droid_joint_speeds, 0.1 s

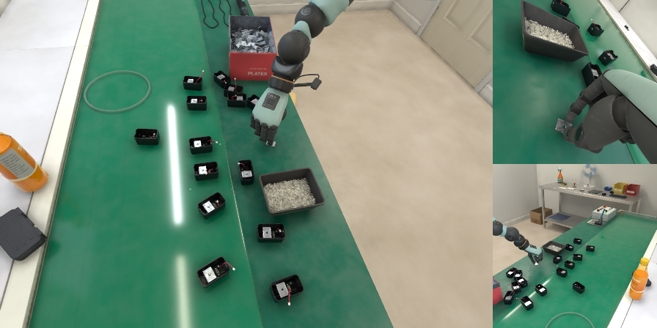R joints 19 -23 83 -21 -26 -17, 255 19 770, 0 0 -100, 97 23 0, 0, tips 15 36 124, 21 57 125, 5 43 74, -11 40 66, -27 38 59. Torso joints 485. Base. Camera 700 256 1331, -48 -33 -81, -63 78 5

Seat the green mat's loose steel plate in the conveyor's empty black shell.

[0.01, 0.05, -0.10, 0.00, 0.02, 0.00, 0.99, 0.000, 0.000, 0.000, 0.000, 0.000, 0.000, 0.000, 0.000, 0.000, 0.000, 0.000, 0.000, 0.000, 0.000, 0.000, 0.000, 0.000, 0.000, 0.00]
